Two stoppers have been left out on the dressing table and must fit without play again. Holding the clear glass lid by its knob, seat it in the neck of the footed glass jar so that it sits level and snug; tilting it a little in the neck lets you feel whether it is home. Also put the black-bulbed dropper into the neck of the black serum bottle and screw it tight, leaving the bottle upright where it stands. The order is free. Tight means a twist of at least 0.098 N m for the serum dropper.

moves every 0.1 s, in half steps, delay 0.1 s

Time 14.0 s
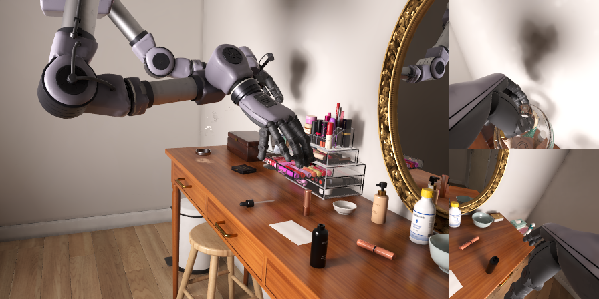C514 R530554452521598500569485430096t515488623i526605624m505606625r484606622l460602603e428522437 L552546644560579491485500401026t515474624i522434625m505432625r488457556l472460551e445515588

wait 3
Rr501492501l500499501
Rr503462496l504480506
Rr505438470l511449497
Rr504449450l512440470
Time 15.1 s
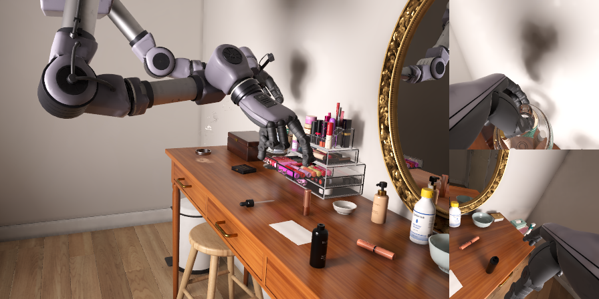C514 R530554452521598500569485429096t515488623i526605624m505606625r489540572l473537565e428522437 L552546643560580491485500401026t515474624i522434625m505432625r488457556l472460551e445515588

R498502508496492499500t500503501i500497501m500497500r500501496l500501497 L500502500t501485496i500507498m500508497
R495504523491480496500t500507501i499493501m500493500 Lt501500500i500501500m500501500
R489506539485468492500t500509501i499491501m500490500 Lt500501500i500499500m500499500
R486508552481456492500t500510500i499491500m500489500
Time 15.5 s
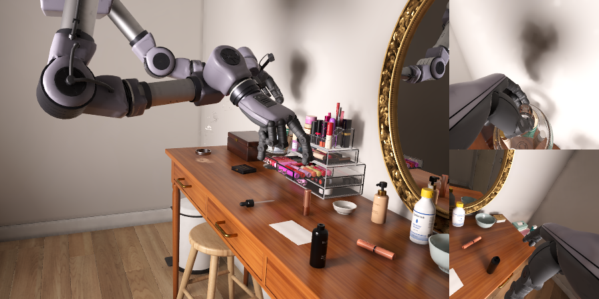C514 R530554454522598499574482435096t515491624i526601626m505603625r489540566l473537560e425523439 L552546643560579491485500401028t515475624i522433625m505432625r488457556l472460551e446514588

R484510558478448491500t500510500i499491500m500490500 L498500500t500499500i500499500m500499500
R483510564476444488500t500510500i499490500m500490500 Lt500500499i500499500m500499500
R483510564476444488500t500511500i499490500m500490500 Lt500504500i500495500m500495500
R483512564476442488500t500511500i499490500m500489500 Lt500508500i501491500m500492500r500502504l500502504
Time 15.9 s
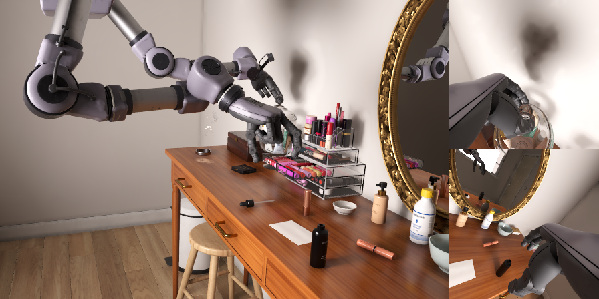C514 R527556466530595492590469469070t515504624i524589626m505589625r489540566l473538560e414525449 L552546643560580491485500401031t515477624i522432625m505430625r488457556l472460551e445515588

R483512564476442488500t500511500i499490500m500490500 L494488501t500510500i501490500m500491500r500501505l501503505
R483510564476440488500i500498500m500497500r500500499l500500499 L483468502t500506500m500495500r500501505l501502506
R483512564476442488500t500498500i500499500m500499500r500500501 L470450495499506498500t500502500r500501505l500501504
R486516562476442486500t500499500i500498500m500498500r500500501 L457438480495518495500r500501505l500500503
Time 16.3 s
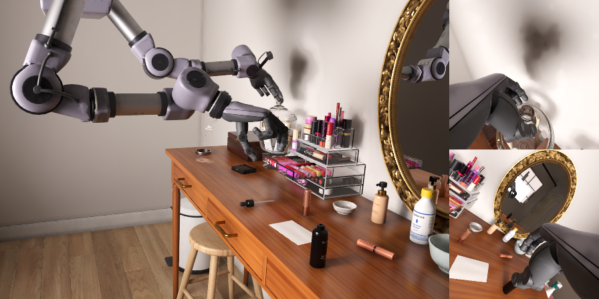C514 R524558480542590490590460515046t515517624i523578626m505578625r489540566l473538560e405525456 L550543644560579491485500401050t515486624i523421625m505421626r488458560l473462556e444515588

R484522562476442488500t500502500m500498500r500500501 L456448459490532491500r500501504
R484530562476440490500t501515498i499493499m500494499r500500498l500500499 L467466439485544486500l500500501
R486536562476440488500t500501500i500499500m500499500r500500499l500500501 L476486425483554484500
R486544560476442488500t500498500i500501500l500500501 L482500420482556481500
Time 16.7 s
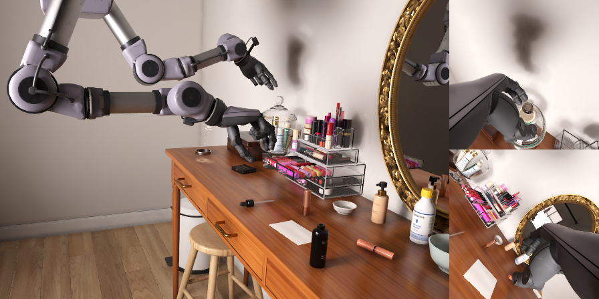C514 R521562493553584494571460558039t515520624i523574626m505575625r489540566l473538559e401525462 L542533635561574473464495407050t515486624i523420625m505421626r489460566l473463559e436521585

R486548562476442490500r500500501 L484514420482556481500
R485550564476440490500 L484530418482558481500
R486550562476440490500 L486546419482556481500
R486552562476440490500 L486562421481556483500
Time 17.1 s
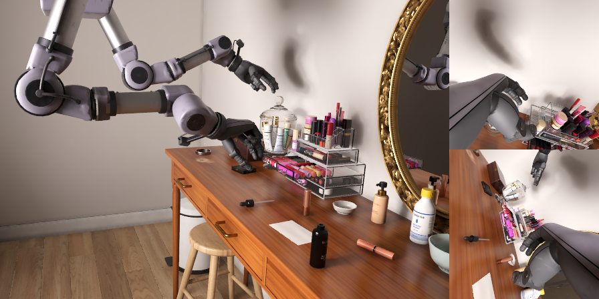C514 R518572507562579502536469588042t515519624i523575626m505575625r489540566l473538560e404527464 L538535616552561441429493430050t515486624i523420625m505421626r489460566l473463559e427526587

R486552562478442491500 L486568427483552484500
R485552564476440490500 L488570429483550484500
R490556561475442492500 L492560439485542486500
R498566563475442492500 L493552449488536489500
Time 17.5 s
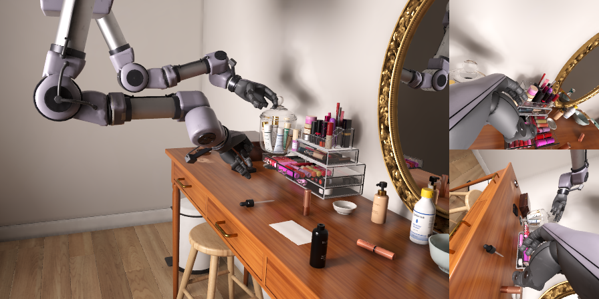C514 R515582520565575515494485599042t515519624i523575626m505575625r489540566l473538560e412530469 L534547599531548418407496462050t515486624i523420625m505421626r489460566l473463559e423527593

R508570553481456494500 L496534466492524492500
R519568535490476498500
R521560517 L499506498
R517548506500498500500
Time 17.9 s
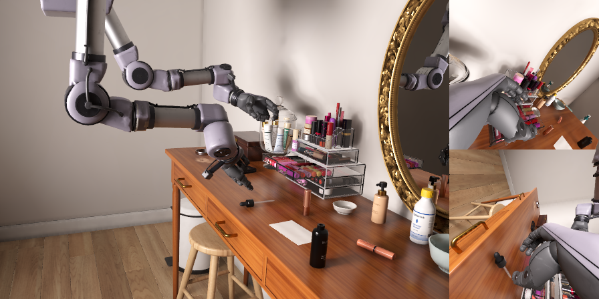C514 R516597531562574524464500593042t515519624i523575626m505575625r489540566l473538560e424533479 L533554591519541411402501480050t515486624i523420625m505421626r489460566l473463559e426525596

R506538501
R500534500
R500524500
R500512498
